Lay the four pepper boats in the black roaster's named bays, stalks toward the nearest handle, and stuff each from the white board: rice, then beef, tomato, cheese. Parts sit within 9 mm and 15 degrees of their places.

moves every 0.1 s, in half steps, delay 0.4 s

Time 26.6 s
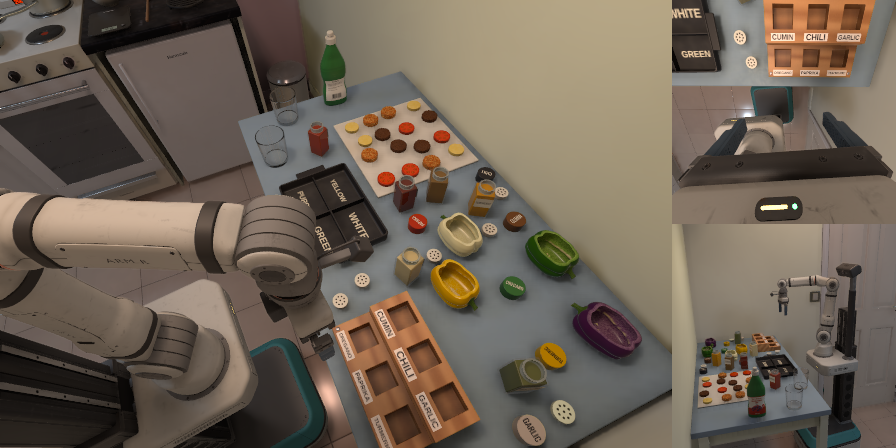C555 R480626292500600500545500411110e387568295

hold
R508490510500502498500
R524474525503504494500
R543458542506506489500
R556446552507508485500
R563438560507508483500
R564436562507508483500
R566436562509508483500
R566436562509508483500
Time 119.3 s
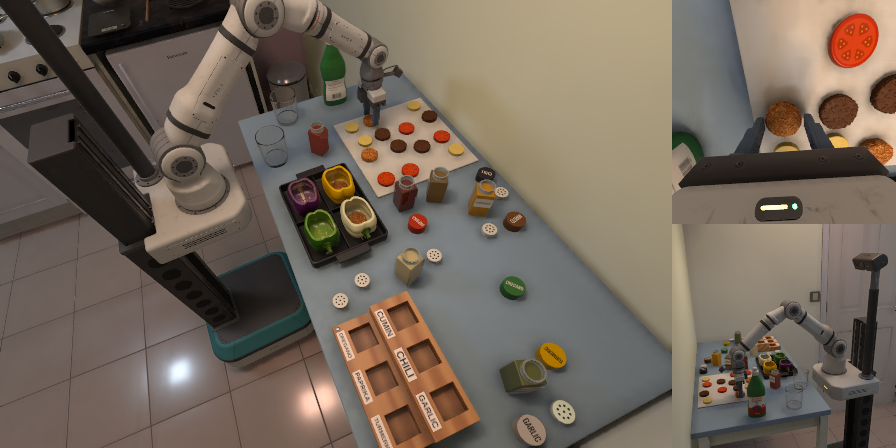C555 R518691489500600500538500408056e451580450

hold
hold
R500474500
R497450495
R482436473
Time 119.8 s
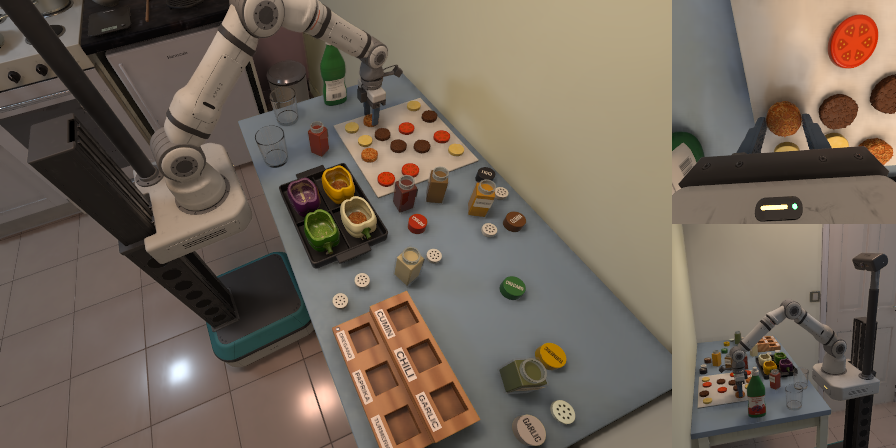C555 R518691489500600500538500408052e451580450

R467442447
R455448429
R449452420
R446454413
R446452413
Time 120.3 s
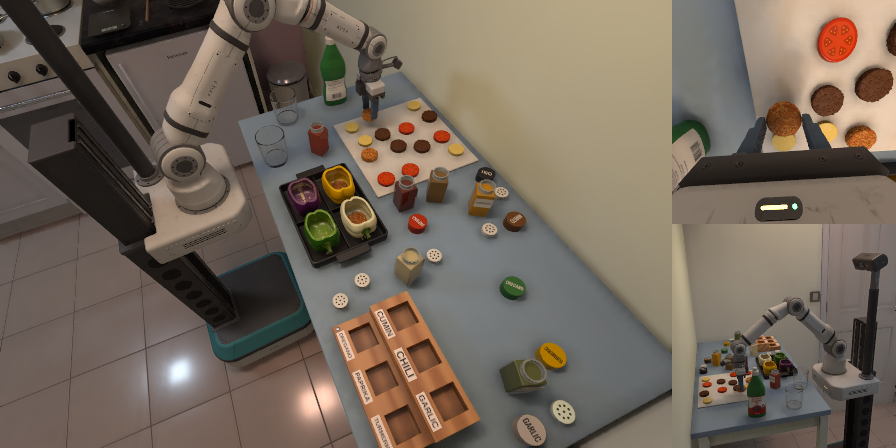C555 R516681485500600500538500408052e447575447

R446454413
R446456413
R444462411
R444468411
R443484409
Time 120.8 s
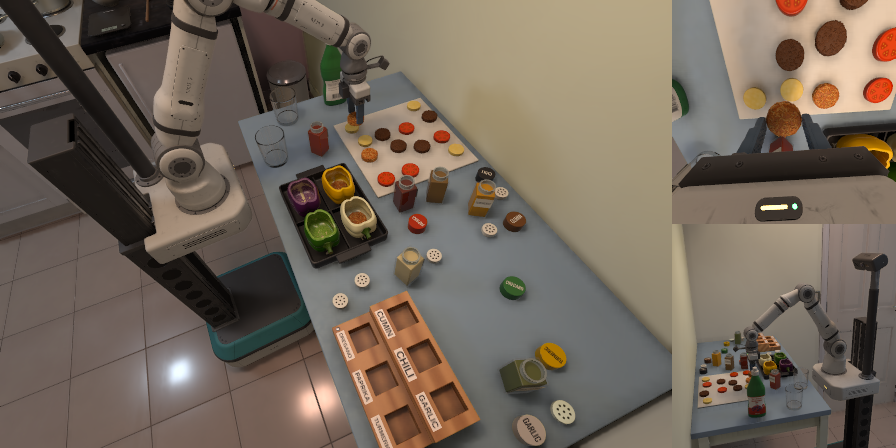C555 R503669464501600500538500408052e433560433

R441500408
R441514407500500502500
R443522407
R443526409
R443526409
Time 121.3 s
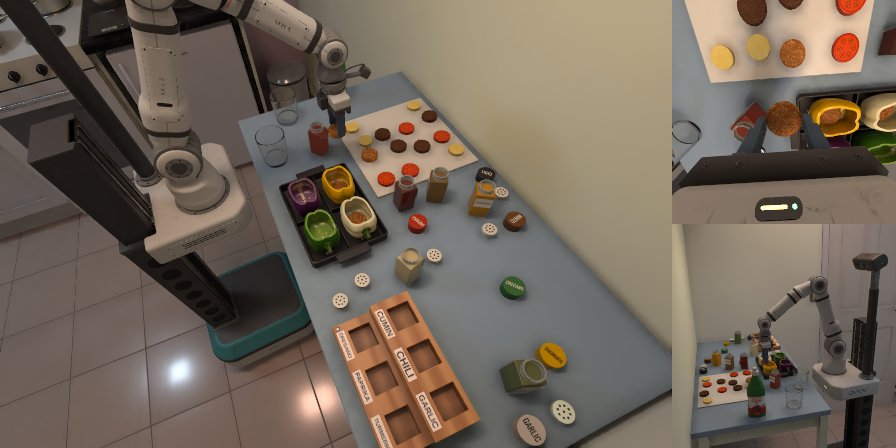C555 R488662441501600500538500408052e415551420

R443526409
R446526411
R453526423
R464524439
R480516466
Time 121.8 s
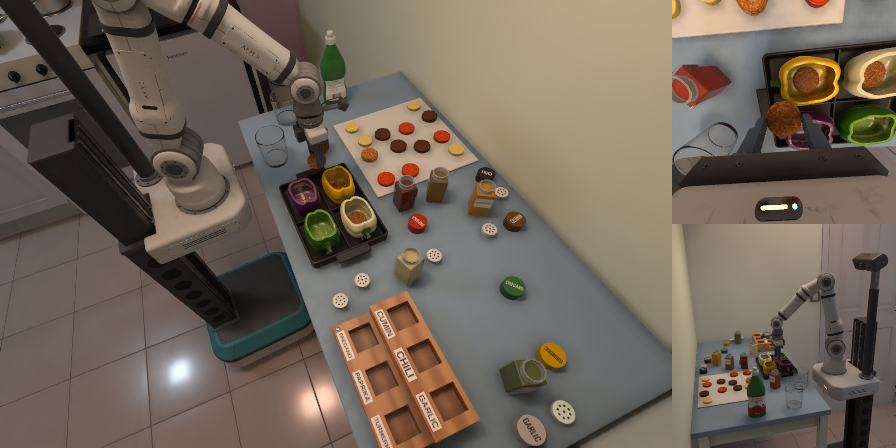C555 R472668415500600501538500408052e402547412

hold
hold
hold
hold
R502542498500498500500
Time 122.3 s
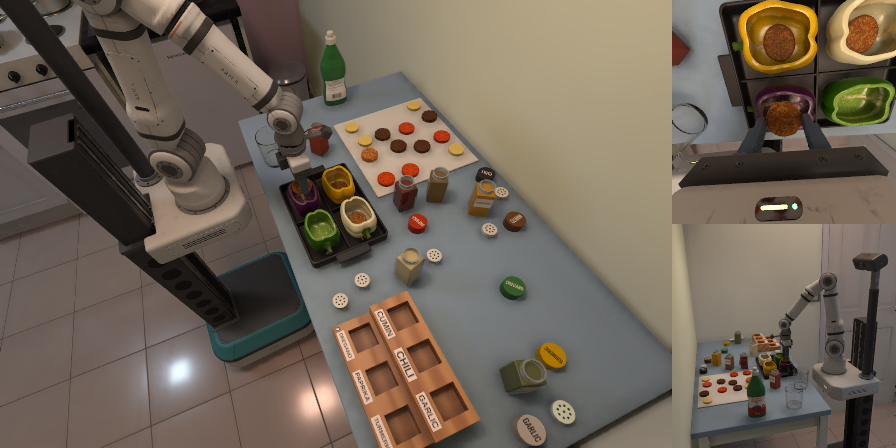C555 R464673402500600500538500408052e400547409

R502578498
R502576498
R500544500
R496516499
R498504500500500498504
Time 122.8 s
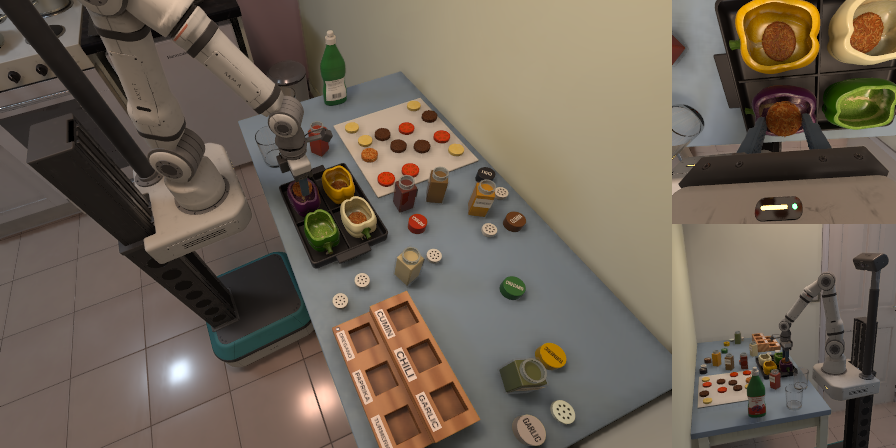C555 R464678402500600500539500408052e403547409

hold
hold
hold
hold
hold
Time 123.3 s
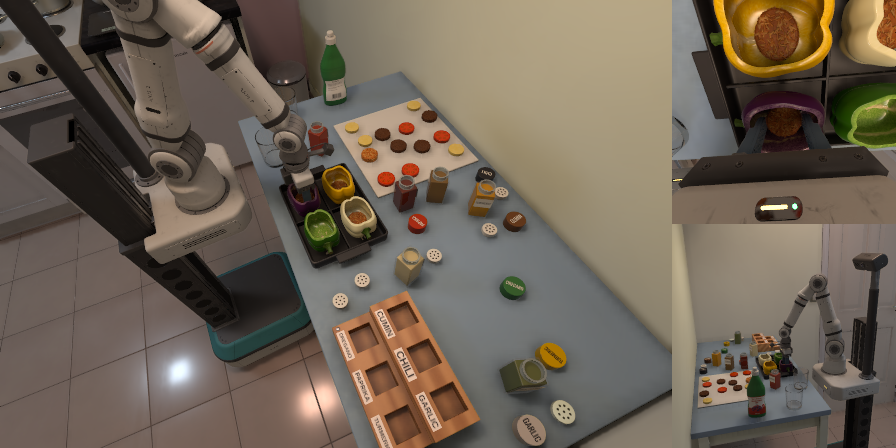C555 R464687402500600500539500408052e414550408

R500480500500500500497
R500460500500500500496
R500450500
R504454503
R525460521
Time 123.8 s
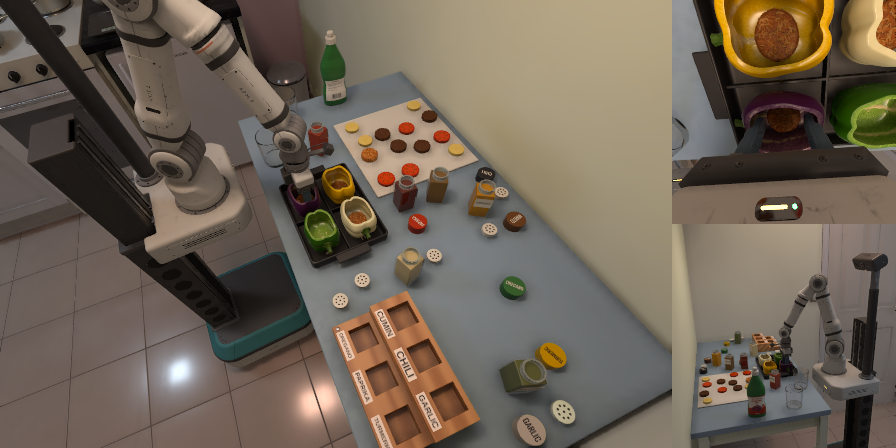C555 R464686402500600500539500408056e413550408

R547468543
R567478558
R574486566
R575492568
R577496568500500500511
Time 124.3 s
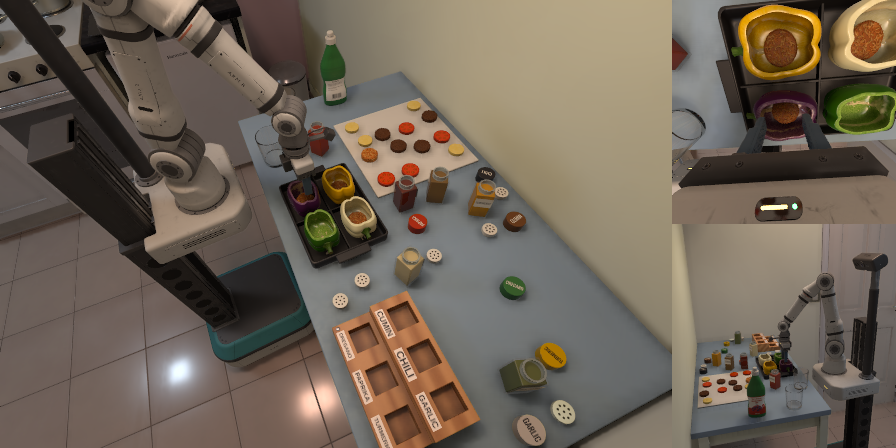C555 R469674406501600500539500408052e405547410

R577498568
R577500568
R575504568
R575510568
R576520566
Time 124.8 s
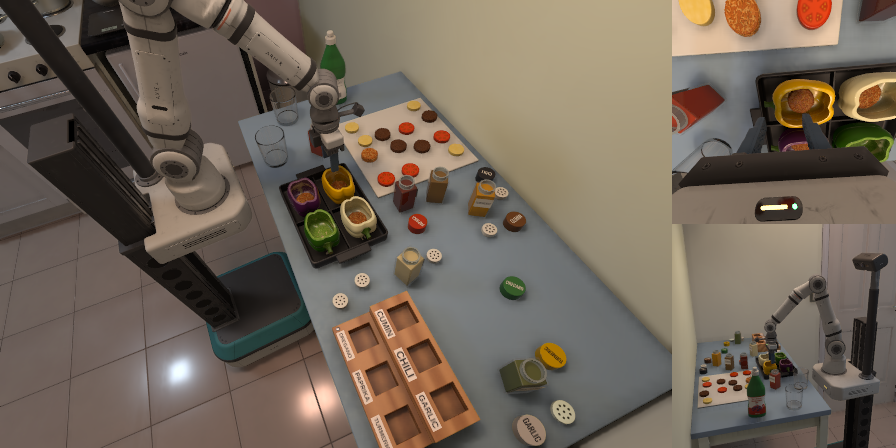C555 R488672424500600499539499408052e419551415

R572528563502502500500
R560534553
R546534540
R525522521500500498500
hold
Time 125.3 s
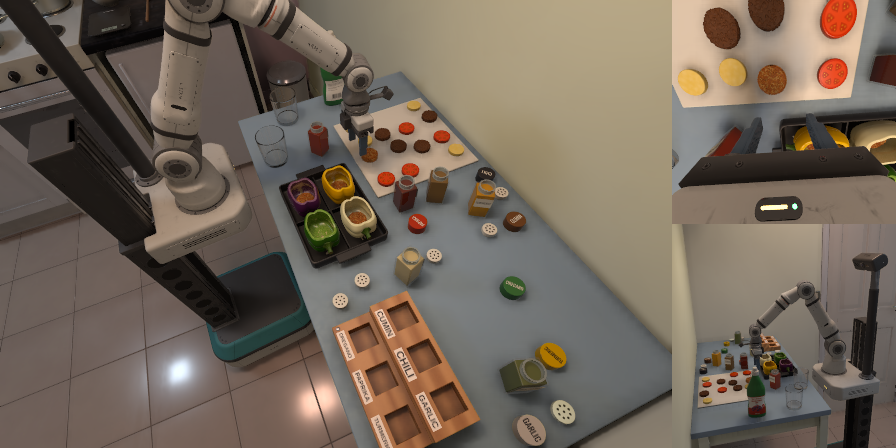C555 R506675439500600499539500408063e432558422

hold
R498498500
hold
hold
hold
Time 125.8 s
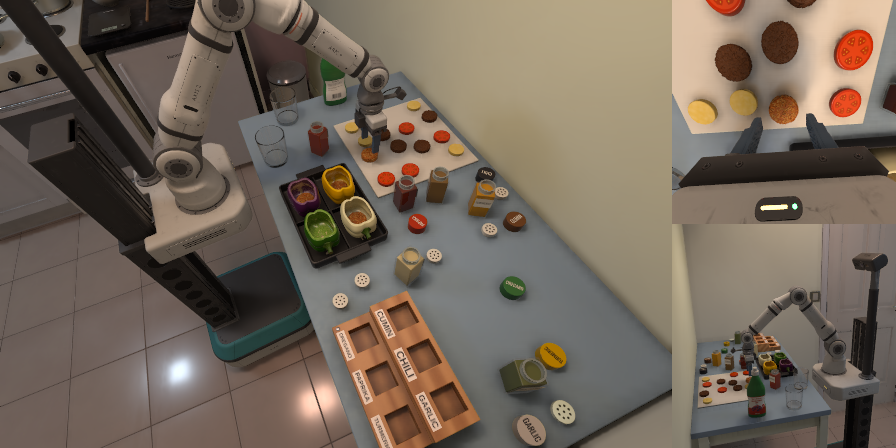C555 R514681446500600500538500408063e443565427

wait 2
R500522500
R498544500
R498552500
R500540500500500500497
R500522500
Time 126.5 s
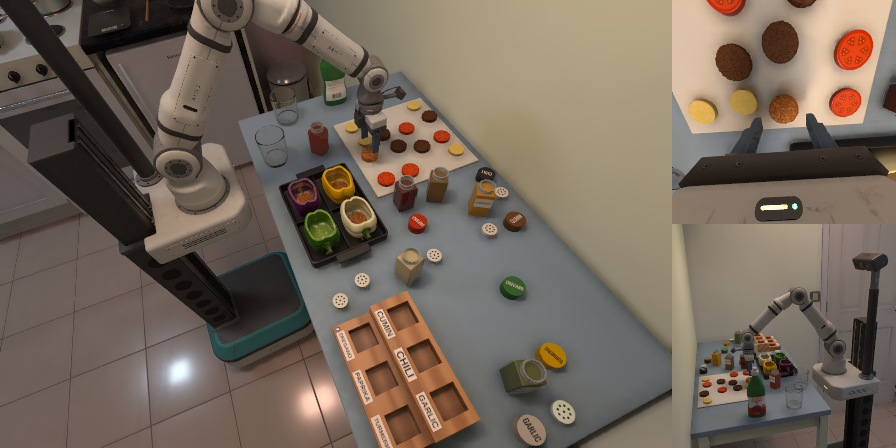C555 R514681446500600500538500408063e443565427

R500510498500500500497
hold
hold
R500498500500500498497
hold
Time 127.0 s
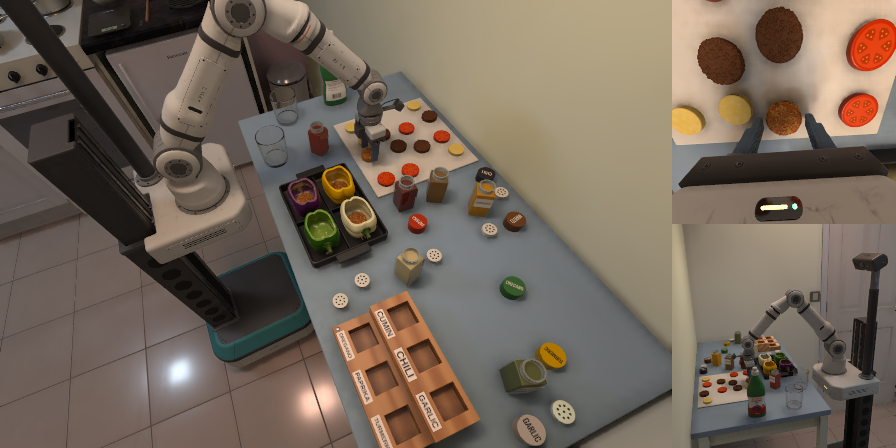C555 R514691446500600500538500408060e447569428

R498498500500500500497
hold
R500500500
hold
hold
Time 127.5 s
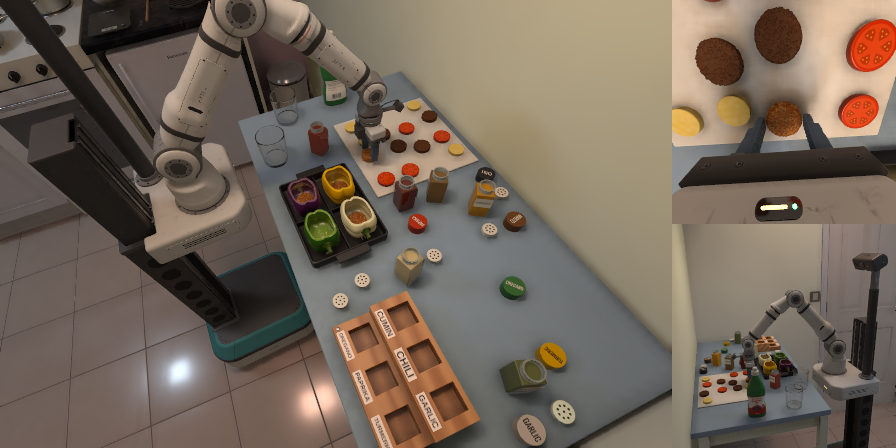C555 R514691446501600500538500408053e447569428

R500474500
R498448498
R488430478
R476430453
R465430431
R459434420
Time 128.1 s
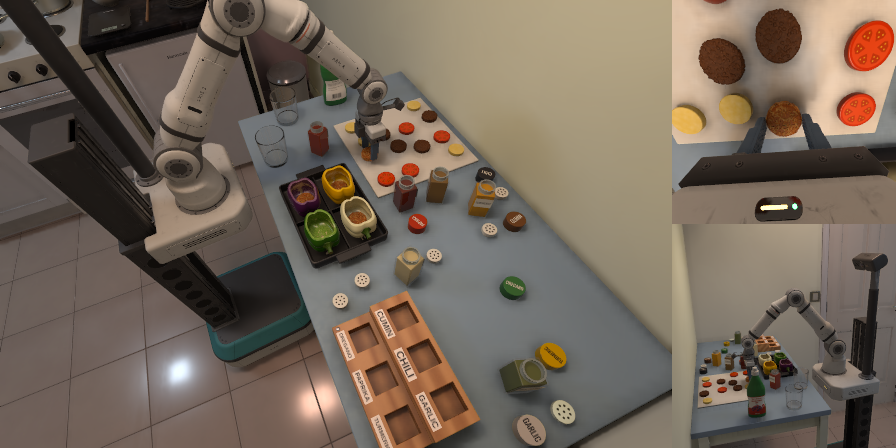C555 R514688446500600500538500408052e447568428

R453454411
R450476402
R449492398
R449496398
R449498398
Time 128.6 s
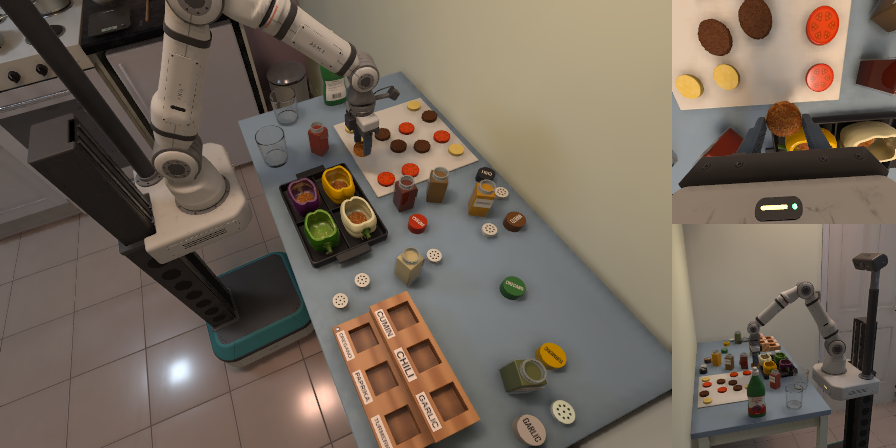C555 R506670431501600500538500408052e433558420

R447500397
R447504397
R449504398
R449508398
R450514400
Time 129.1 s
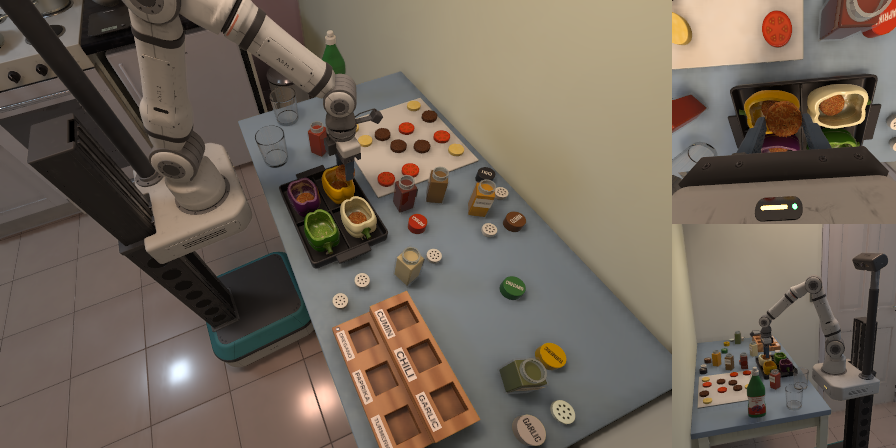C555 R493668405500600500538500408052e421552410

R458520414
R467522431
R482516462
R494506487
hold
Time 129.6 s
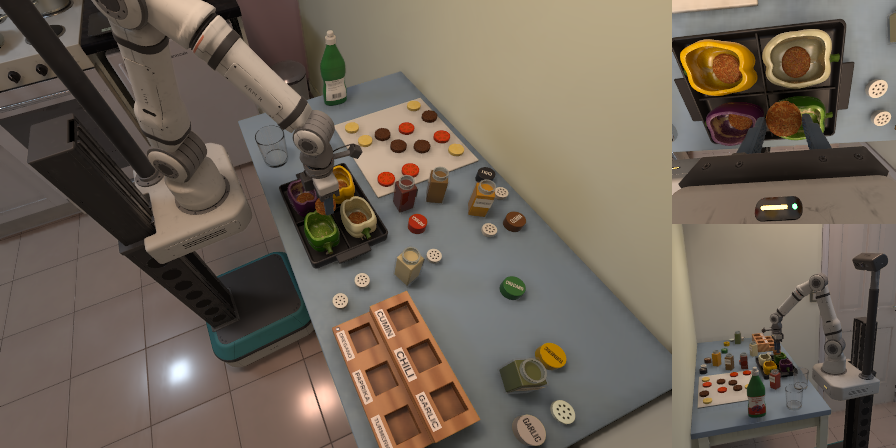C555 R480670379500600500538500408052e413550402

hold
hold
R500542500500502500500
R498580500500504500500
R500578500
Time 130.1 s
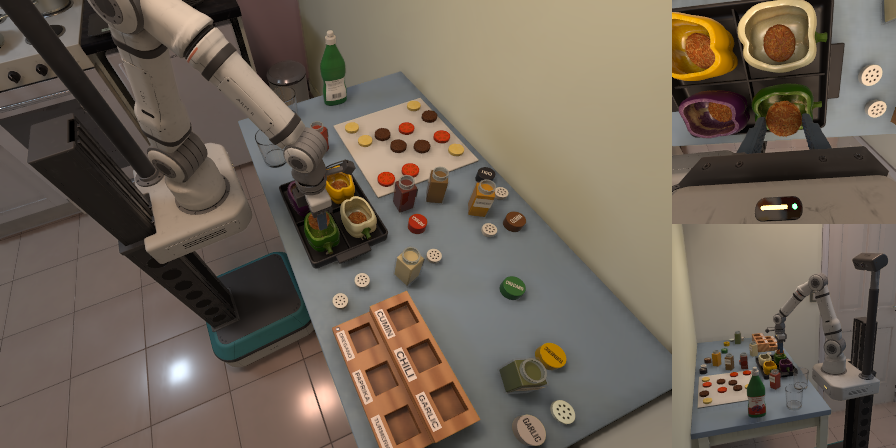C555 R476673372500600500538500408052e414550399

R500546500
R498516502
R498504500500500500505
hold
R500500500
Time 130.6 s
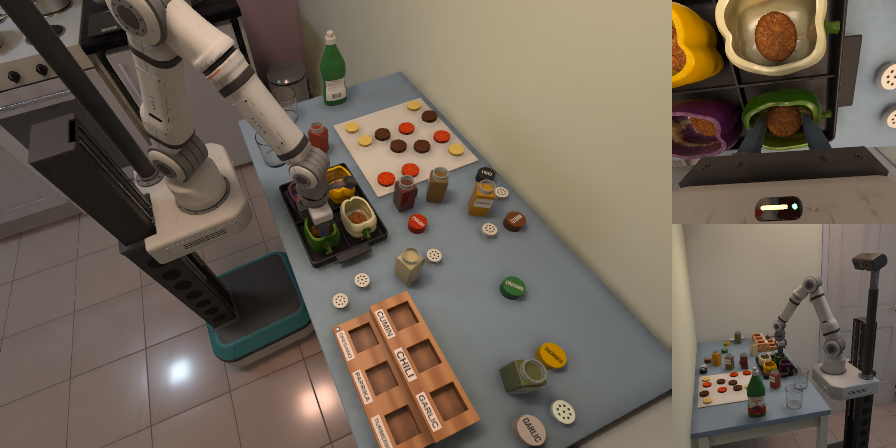C555 R476686372500600500537500407052e422554396

hold
hold
hold
R500480500500500500497
R500460500500500500496
R500450500
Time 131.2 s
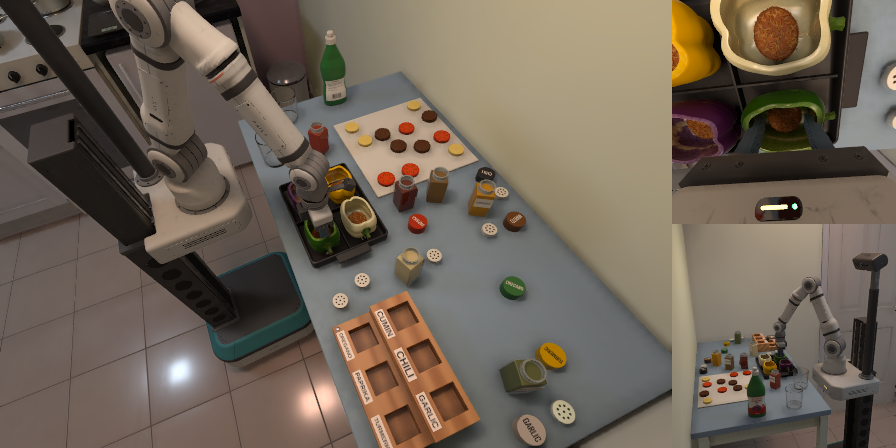C555 R476687372500600500537500407057e424554395

R503452505500500500497
R523458528500500498500
R545466559503500496500
R563478582503500496500
R570488589503500494500
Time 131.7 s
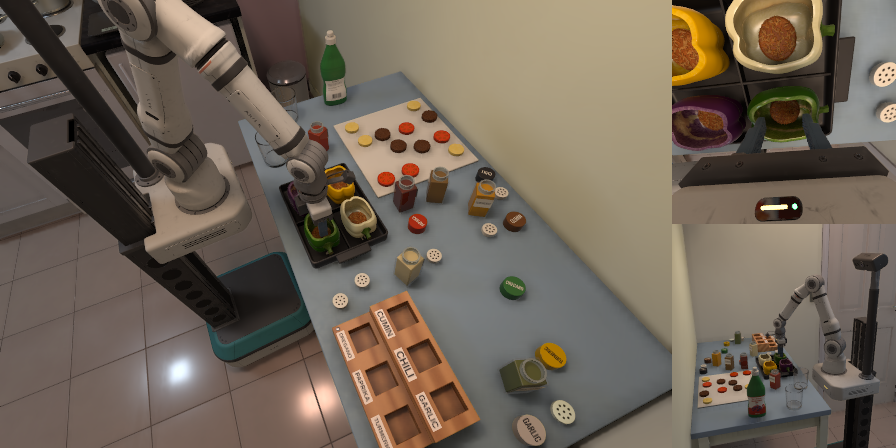C555 R476679372500600500537500407050e419552397

R573494592
R573496594503500494513
R573498594503498494500
R573498594503500492500
R573498594503500492500
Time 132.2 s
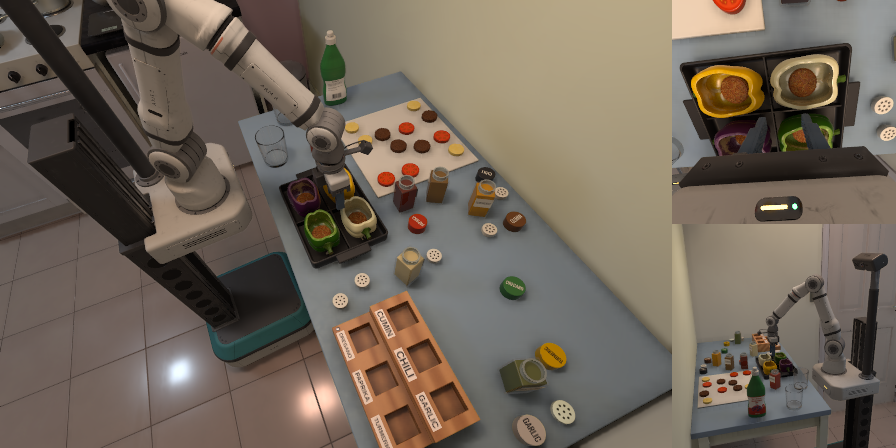C555 R490673390503600501537500407050e419552403

R573500594503500492500
R573504592503500494500
R573508592503500494500
R573508594503500494500
R573508594503500492500
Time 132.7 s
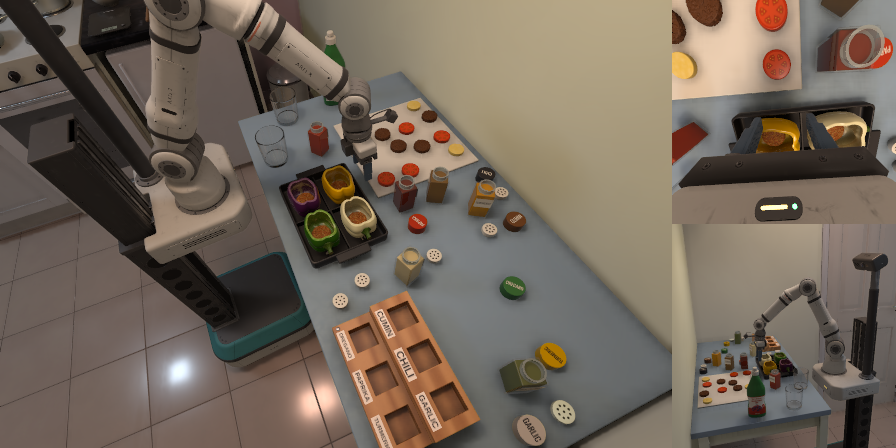C555 R508672414508600503537500407063e429555411

R573508592503500492500
R573508592503498494500
R573508592503498494500
R573510594503500492500
R571510594503500492500
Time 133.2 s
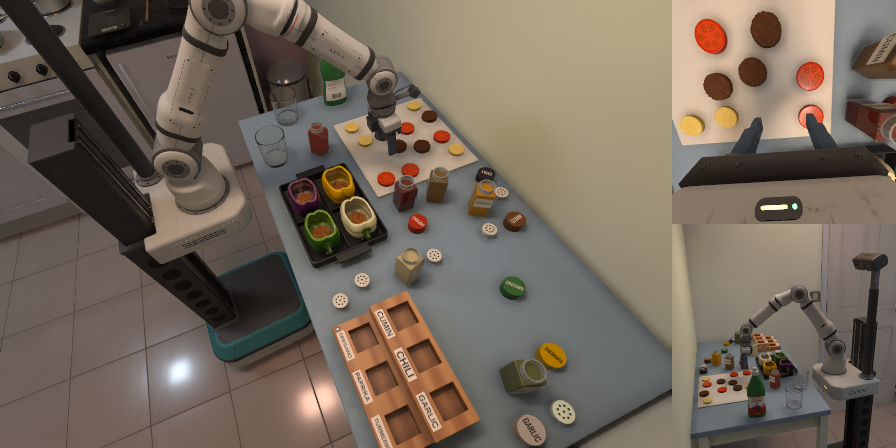C555 R529674441514599505537500407063e444565423

R571510592503500494500
R573510592503500494500
R573512592503500492500
R573512592503500492500
R570512589503500492500
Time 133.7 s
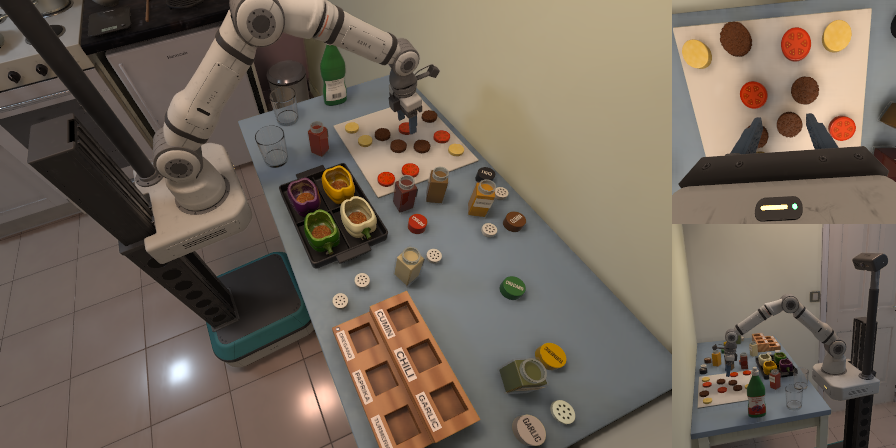C555 R546676463518598507538500407063e454576432

R562518578
R547522559503500496500
R527516533
hold
hold
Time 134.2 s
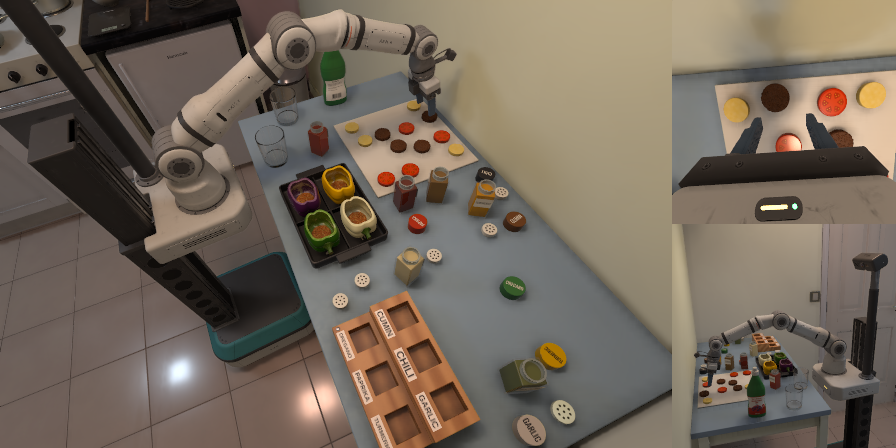C555 R564679486522597509537500407063e467597445

R498496498500500498500
hold
hold
hold
R501522492
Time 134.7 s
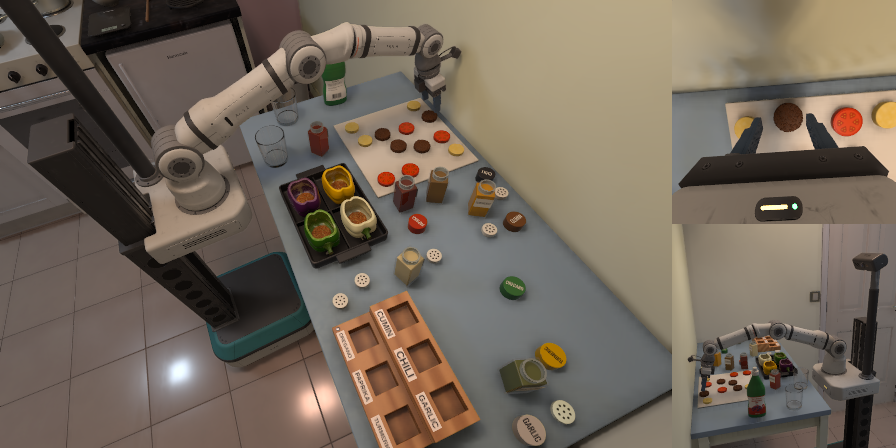C555 R569682492523597510537500407063e471609449

R502544488
R506552491
R508540499500498500497
R506524503500498500496
hold
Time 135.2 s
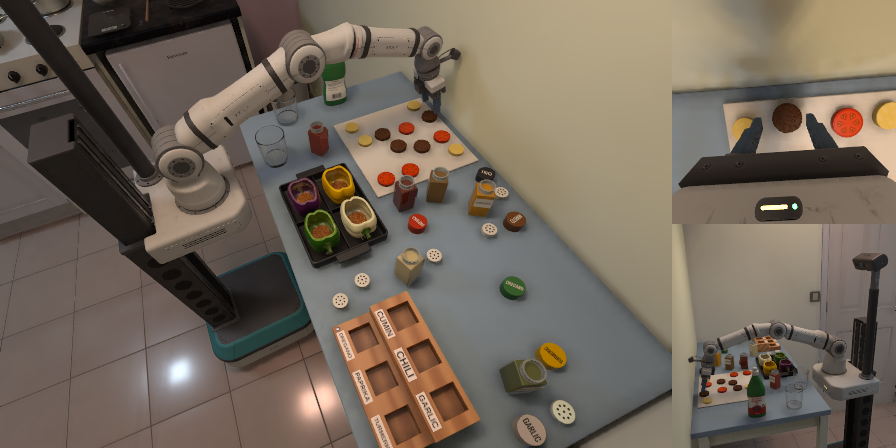C555 R569685491524597510537500407063e471609449

R500500500500502500497
hold
R500500500500500500497
hold
hold
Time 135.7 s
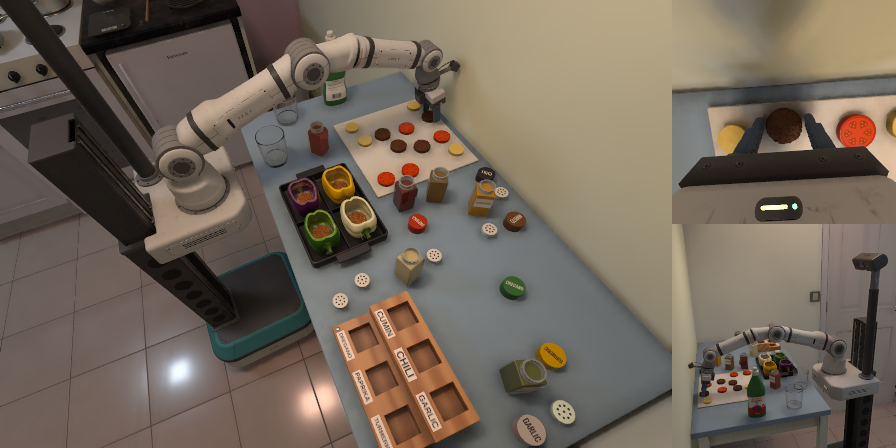C555 R570692491524597510538500407056e473614449

hold
R498500500500500500497
R498500500500500500496
hold
R500500500
R500496500
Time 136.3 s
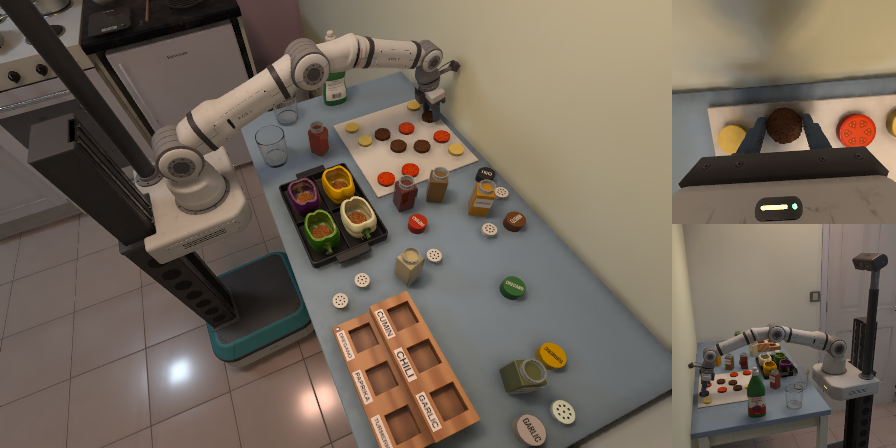C555 R570692491524597510538500407052e473614449

R500474500
R497452495
R474446475
R448456450
R429464431
R420472423
